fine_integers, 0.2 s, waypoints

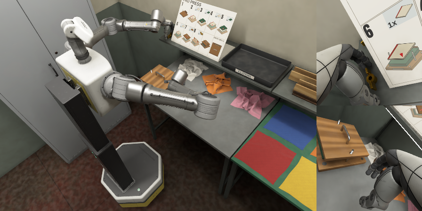R 499 -194 988, 0 0 -100, 78 63 0, 54, tips 13 15 134, 25 86 136, 6 86 135, -11 87 131. L 773 141 1123, 0 0 -100, -96 -28 0, 74, tips 11 -6 134, 26 -96 136, 7 -96 135, -11 -44 72. Base. Camera -233 -924 2050, 38 53 -76, 70 -70 -14
49911,-19389,98766,-13505,-28326,-2,5420,1283,1543,13386,2463,8556,13575,649,8609,13516,-1133,8666,13143,77339,14138,112319,-25108,18852,-16,7407,1120,-553,13404,2563,-9603,13572,692,-9557,13530,-1063,-4370,7172,0,0,0

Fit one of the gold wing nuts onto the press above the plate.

49955,-19370,98747,-13508,-28331,7,5439,1257,1570,13396,2462,8559,13573,638,8553,13543,-1128,8557,13141,77328,14136,112324,-25084,18840,21,4534,1401,-2054,13405,2563,-8077,13574,687,-7877,13536,-1062,-4376,7176,55,0,0
